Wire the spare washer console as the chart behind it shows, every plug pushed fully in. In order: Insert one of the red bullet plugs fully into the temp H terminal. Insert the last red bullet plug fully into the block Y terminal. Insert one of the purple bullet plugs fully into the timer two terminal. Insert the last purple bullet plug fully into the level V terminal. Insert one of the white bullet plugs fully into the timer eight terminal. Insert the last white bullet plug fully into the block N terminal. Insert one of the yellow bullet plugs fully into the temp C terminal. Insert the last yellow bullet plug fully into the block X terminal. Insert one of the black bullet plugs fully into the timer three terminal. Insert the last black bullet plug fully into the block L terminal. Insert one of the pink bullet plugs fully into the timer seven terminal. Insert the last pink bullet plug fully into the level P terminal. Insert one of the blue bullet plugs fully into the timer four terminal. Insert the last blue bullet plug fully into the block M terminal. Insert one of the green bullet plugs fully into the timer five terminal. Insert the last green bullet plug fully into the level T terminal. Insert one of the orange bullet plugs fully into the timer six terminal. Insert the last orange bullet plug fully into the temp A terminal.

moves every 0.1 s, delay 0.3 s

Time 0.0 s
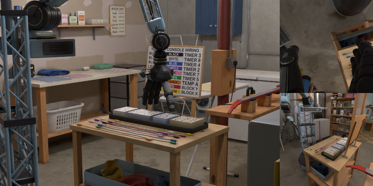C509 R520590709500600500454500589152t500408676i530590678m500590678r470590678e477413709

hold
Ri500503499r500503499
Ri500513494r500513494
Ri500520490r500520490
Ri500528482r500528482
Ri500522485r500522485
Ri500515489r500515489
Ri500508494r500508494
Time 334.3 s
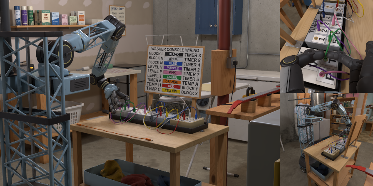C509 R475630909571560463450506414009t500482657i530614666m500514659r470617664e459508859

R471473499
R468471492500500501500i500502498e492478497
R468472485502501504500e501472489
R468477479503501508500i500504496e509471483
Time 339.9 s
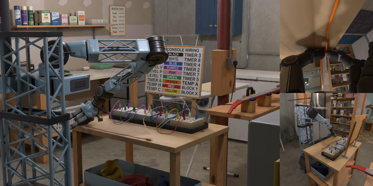C509 R406652869442576530442487420004t500484657i530615664m500512661r470612667e518536783

R501474499t500517489i500492505m500471478r500499500e501480493
R501474499t500514491i500492505m500476482r500496502e501481492
R501478499t500510494i500491504m500480487e500486493
R501487499i500492504m500482488r500495503
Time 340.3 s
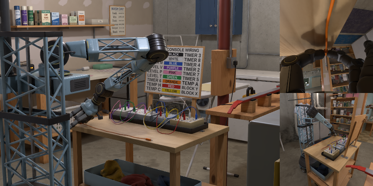C509 R406648868442576529442486420004t500484657i530607670m500511661r470607671e518532782

hold
hold
Rr500499500
Rr500501499
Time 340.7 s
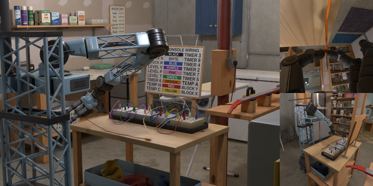C509 R406639868442576529442486420004t500484658i530598675m500511661r470604673e518526779

R501497501
R505492502r500499500
R509483503499500498500
R514474504496500494500i500500499r500497501
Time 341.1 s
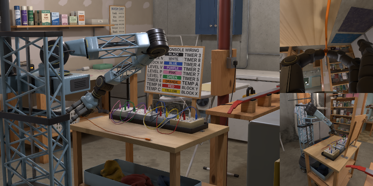C509 R406639868442576529442486420004t500484658i530594677m500511661r470601674e518526779

R517466505493499489500r500496501e492455507
R520459507490499485500i500501499m500480486r500496501e487447512
R524457508489499484500t500513492m500477483r500497501
R528457509489499483500t500515490m500474480
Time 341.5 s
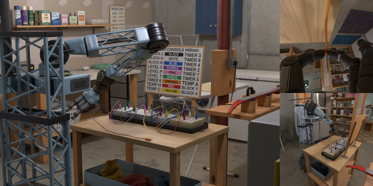C509 R411631869446580527441486420004t500484658i530593677m500511661r470598675e517519778

R532462511488500482500t500517489m500471477
R536468511488500482500t500519487m500468474e474452521
R541477513488499482500t500521486m500466471e477464522
R545486513488499483500e478473525
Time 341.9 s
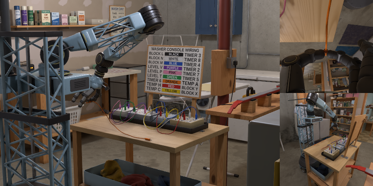C509 R421615872464592514439488421004t500484658i530595676m500511661r470595676e511497783

R548492514488499482500t500523485m500464470e477477529
R548497515488500482500e478484532
R549499515488500481500e478488535
R549501514488500481500e479493536
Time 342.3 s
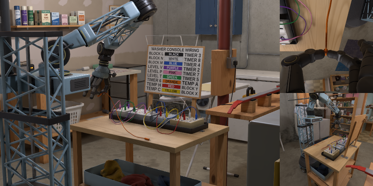C509 R438607876486599498437490423004t500484658i530595676m500511661r470595676e502481791

R549501514488499481500
R549501514489499481500
R549501514489499481500
R549502514489499481500e481509537
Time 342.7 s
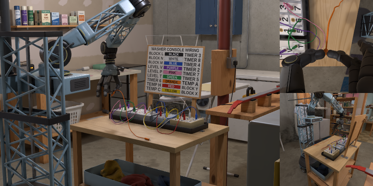C509 R458606881510598482436492424003t500484658i530595676m500511662r470595676e494477804

R548505514488499481500e483516538
R548511513488499481500e484522540
R543519512488499481500e483528542
R536531510489499481500e483538545
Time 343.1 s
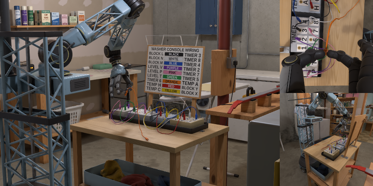C509 R478606886532589467435496424003t500484658i530595676m500511662r470595676e487478817

R525537508490499482500e482543544
R514536505491499484500e483541538
R505529502494499489500
R502520500497499494500
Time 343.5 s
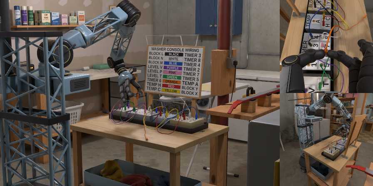C509 R494615890552573454435499424003t500484658i530595676m500511662r470594676e481488833

R501511499
R501505499t500519487i500498501m500467473r500498501
Rt500518489i500493503m500471479r500493503
Rt500514491i500492503m500475483r500492503
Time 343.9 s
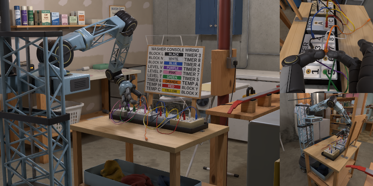C509 R497625891560562449435501424003t500484658i530595676m500511662r470594676e476501844

Rt500512493i500496502m500479487r500496502
Ri500501500r500502500
Ri500504498r500505498
R497504503501500500500
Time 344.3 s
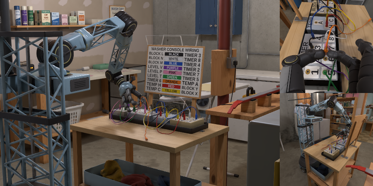C509 R497625891560562450435501424003t500484658i530588679m500511662r470588679e476502845

R494507505i500504498r500503498
R495510505
R498509502
R500508500t500513492m500477485r500501500
R500506499t500515490i500501500m500474482
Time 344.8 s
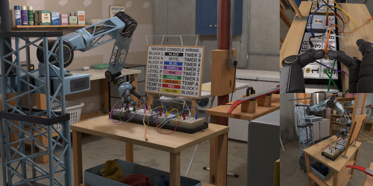C509 R496627891560562450435502424003t500484659i530592677m500511662r470592677e475503846

R500505500t500518489m500471479
R500504499t500520487m500468475
R500504499t500522485m500465472
R500504500t500524483m500463468
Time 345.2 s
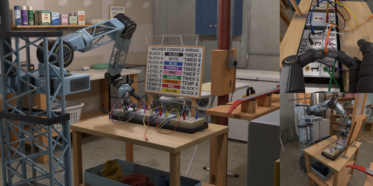C509 R495630892561562450435502424003t500484659i530594676m500511662r470594676e475505847

R500504500
R501504500m500462468
R501505500
R500505500e503506499
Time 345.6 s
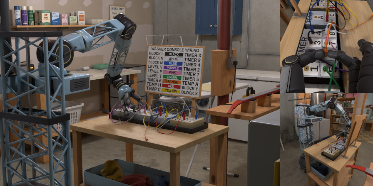C509 R495631892561562451436502424003t500485659i530595676m500511663r470594676e475506847

R500505500
R501506500
hold
hold
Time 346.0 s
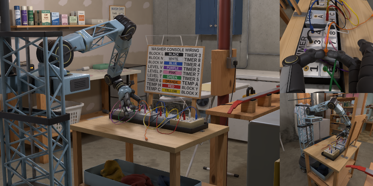C509 R495632892561562451436502424003t500485659i530595676m500511663r470594676e475507848

hold
R501502500m500462468r500501500
R500501500t500518487i500508496m500471477r500508496
Rt500506495i500517491m500489490r500517491
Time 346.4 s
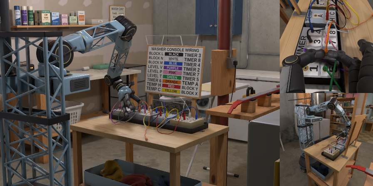C509 R495633892561562451436502424003t500485659i530595676m500511663r470594676e475509847

R501499500t500497499i500522487m500504497r500522486
R502494499t500496499i500520487m500506497r500520486
R502489498t500495499i500515489m500507498r500515488
R503487496t500495500i500509492m500505500r500509493
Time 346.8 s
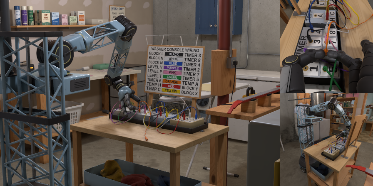C509 R495633892561562451436502424003t500485659i530601673m500511662r470601673e475508847

R505489495t500501501m500498501r500505496
Rt500505501
hold
R500501500t500505500m500495500
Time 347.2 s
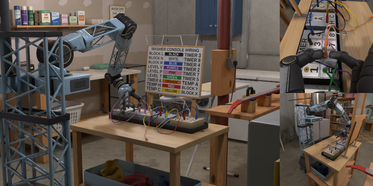C509 R496629891561562451436502423014t500481657i530622660m500518659r470624658e475505846

R500501500t500504500m500495500
Rt500504500m500495500
R500501500t500504500m500495500
R500502500t500504499m500494499
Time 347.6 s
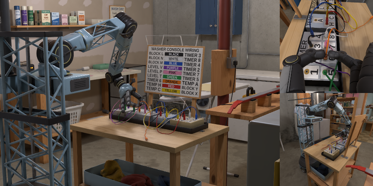C509 R497629890560562450436502424004t500486658i530619662m500513660r470624657e476504845

R501503499t500500499m500498499
R502504498t500503497i500504496m500493496r500498502
R503506498t500504497i500503497r500496503
R502508498i500502498r500495505
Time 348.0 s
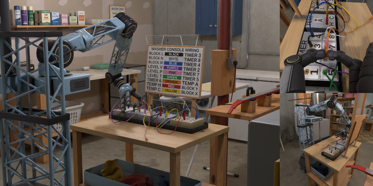C509 R497629890560562450435502424000t500488659i530619662m500510661r470624657e476504845

R502509498t500505498i500502498m500492497r500495504
R501509498m500492496r500495504
R501510498t500505498i500503498m500491496r500498501
R500510498t500506498e503508500
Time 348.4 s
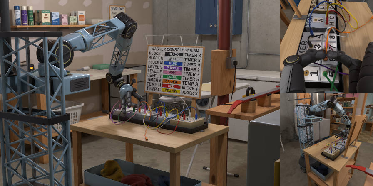C509 R497630890561562451435502424000t500488657i530617663m500510659r470621660e476505845

R500511498t500506498i500503498m500490496r500506495
hold
Rt500507498m500488495r500505496
hold
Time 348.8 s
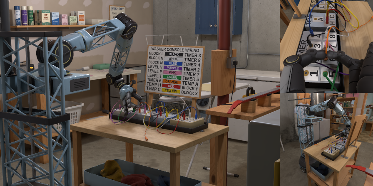C509 R497631890561562451435503424000t500488657i530619662m500510659r470613667e476506846

Rt500508497i500500499m500487494r500504497
hold
R500509498i500500499m500486494r500503498
R500506498
R500503498t500507497i500503498m500488494
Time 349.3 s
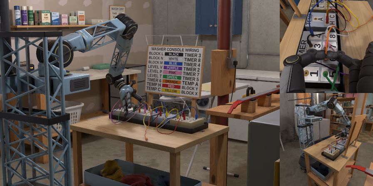C509 R498631890561563451435503424000t500488656i530617664m500509658r470615666e477506845

R500501498t500500499m500497498r500503497
R501500498t500492501i500512490m500508501r500506494
R501499498t500489502i500509492m500511501r500507494
R498496501t500489503i500509492m500512502r500506495
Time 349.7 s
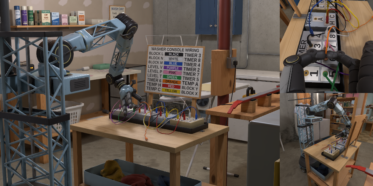C509 R497631890560563451435502424000t500488656i530612668m500509659r470617664e477506845

R494492505t500490502i500508493m500507501
R489486507t500492501i500506494
R485478505i500505496e495486499
R486471493t500499500e500477491
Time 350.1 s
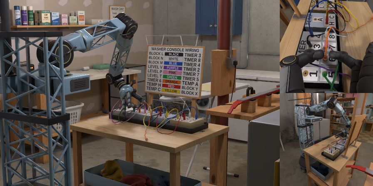C509 R497630890561562451436502423014t500480657i530618663m500518660r470624657e477505845

R492466475t500503500m500499500e506466480
R500469457500501501500e511460470
R504475448501503502500e515461463
R507484443502506504500e519466459
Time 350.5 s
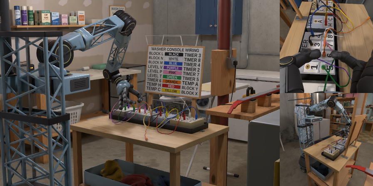C509 R492622891561562451436502423024t500473658i530625657m500521660r470625657e475499845

R508491442503508505500e521471456
R508497440504508506500e522476454
R507502440504508506500e521481455
R508504440503509506500e519483455
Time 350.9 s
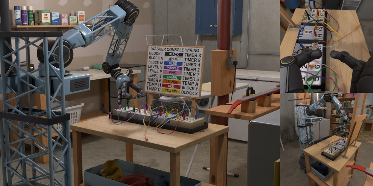C509 R493612872558565450434502425020t500477658i530625657m500520660r470625657e480484831

R508505440503509506500e518484454
R508506440504509506500e516485452
R508505440504508506500e514484451
R508507441504508506500e513488451
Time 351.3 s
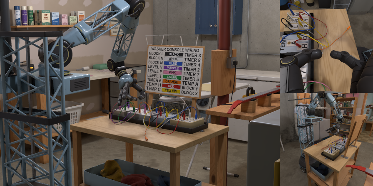C509 R495612849548571449426501433020t500477658i530625657m500520660r470625657e488475813

R508510443503508506500e513491452
R507518445504508506500e514499455
R506526448504508506500e517507459
R506533454504508506500e519515464
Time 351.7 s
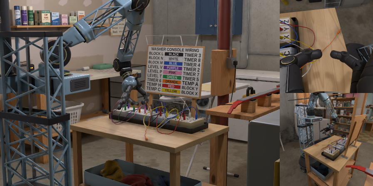C509 R498614825536578448419499441020t500477658i530625657m500520660r470625657e493469794

R505537462504508506500e520521469
R504535470504507506500e518523474
R502530477503506505500e515520479
R502522484502504503500e510516486
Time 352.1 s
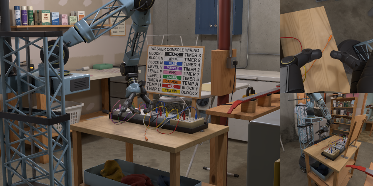C509 R500624804524583449413495450020t500477658i530625657m500520660r470625657e500471777

R502515490
R501508495
hold
hold
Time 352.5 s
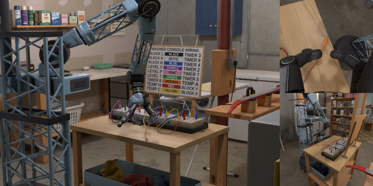C509 R501637794514586451410491458020t500477658i530625657m500520660r470625657e506479768

hold
hold
R502503497497502499500
R504507494493504498500
R505509492489505498500
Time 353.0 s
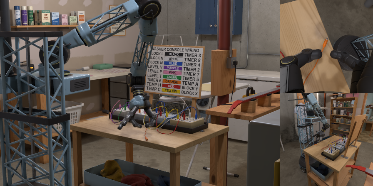C509 R501639792514586451410491458020t500477658i530625657m500520660r470625657e506480768

R504509492486506498500
R504510492485507497500
R505511493485507497500e507531528
R505511494485507497500e506533527
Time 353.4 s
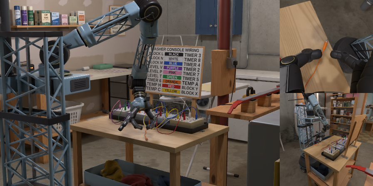C509 R503641790513582444408489463020t500477658i530625657m500520660r470625657e508484772

R504512494485507497500e505534527
R502513496487506497500e504533524
R502514497490504497500
R501513498494502498500
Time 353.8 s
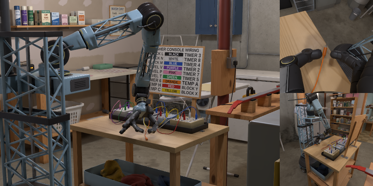C509 R505645787509568428404486474020t500477658i530625657m500520660r470625657e511496783

R500511499t500501500m500498500
R500508500t500504500m500495500
R500506500
R500504500t500505500m500495500
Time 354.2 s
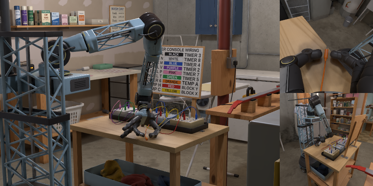C509 R505650785506557418402486483020t500477658i530625657m500520660r470625657e512507791

Rt500504500m500495500
Rt500504500m500495500
Rt500504500m500495500
Rt500505500m500495500
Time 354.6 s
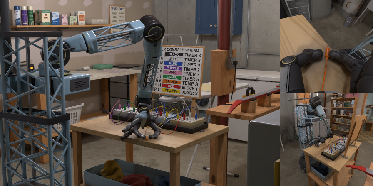C509 R506652785507557418402487483013t500479658i530625657m500516660r470625657e512509792

Rm500500499
Rt500503498i500499501m500494496r500499501
Rt500511493i500495504m500481487r500496504
R498503499t500518487i500493506m500469477r500493506
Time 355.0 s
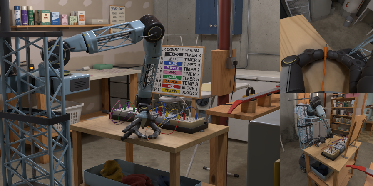C509 R506652786507557418402487483005t500482658i530625657m500511661r470625657e512509792

Rt500521485i500493506m500467473r500491507
R498501499t500522485i500492506m500466473r500490507
R499499500i500492506r500493505
R499494501i500492506
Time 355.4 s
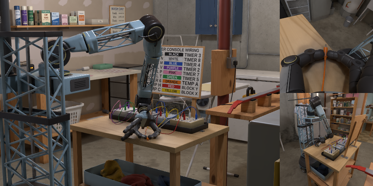C509 R506652785507557418402487483004t500483658i530621660m500511660r470621660e512509792

R499488502i500492505m500466472r500501499
R499479504t500520486i500492505m500469476r500501499e497483496
R499473506t500517489i500492505m500474481r500499501e496479494
R500474506t500513491i500492505m500478485r500499500
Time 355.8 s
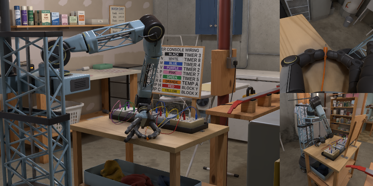C509 R505651786507557418402487483004t500483658i530612667m500510661r470606671e512508792

R500479505t500512492i500492505m500480487r500502499
R499488503t500511493i500495502m500482488r500503498
Ri500499500r500500499
Rr500502499
